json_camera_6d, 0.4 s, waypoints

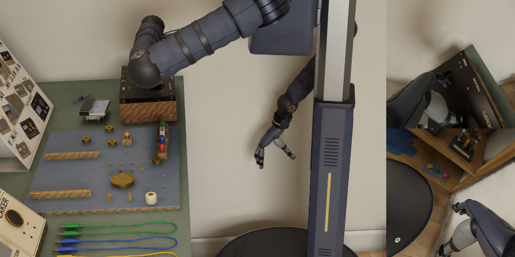R 299 116 2309, 37 85 37, -92 28 27, 96, tips 15 -12 123, 21 106 124, 4 106 125, -13 107 122, -28 104 102. L -139 -159 2045, -3 91 41, 27 40 -88, 71, tips 15 -4 125, 23 -89 126, 7 -91 125, -10 -43 56, -22 -42 51. Base. Camera 1658, -4 -90 -44
{"right": {"position": [0.299, 0.116, 2.309], "rotation": [-0.129, 0.439, -0.889, -0.922, 0.278, 0.270], "gripper": 0.096, "thumb": [0.015, -0.012, 0.123], "index": [0.021, 0.106, 0.124], "middle": [0.004, 0.106, 0.125], "ring": [-0.013, 0.107, 0.122], "little": [-0.028, 0.104, 0.102]}, "left": {"position": [-0.139, -0.159, 2.045], "rotation": [0.963, -0.081, 0.256, 0.267, 0.403, -0.875], "gripper": 0.071, "thumb": [0.015, -0.004, 0.125], "index": [0.023, -0.089, 0.126], "middle": [0.007, -0.091, 0.125], "ring": [-0.010, -0.043, 0.056], "little": [-0.022, -0.042, 0.051]}, "base": [0.000, 0.000, 0.000]}

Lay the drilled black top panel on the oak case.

{"right": {"position": [0.299, 0.116, 2.309], "rotation": [-0.129, 0.438, -0.889, -0.922, 0.277, 0.270], "gripper": 0.096, "thumb": [0.015, -0.012, 0.123], "index": [0.021, 0.106, 0.124], "middle": [0.004, 0.106, 0.125], "ring": [-0.013, 0.107, 0.122], "little": [-0.028, 0.104, 0.102]}, "left": {"position": [-0.138, -0.150, 2.049], "rotation": [0.963, -0.080, 0.256, 0.266, 0.403, -0.876], "gripper": 0.056, "thumb": [0.016, -0.039, 0.120], "index": [0.025, -0.073, 0.126], "middle": [0.005, -0.073, 0.122], "ring": [-0.010, -0.043, 0.056], "little": [-0.021, -0.042, 0.052]}, "base": [0.000, 0.000, 0.000]}
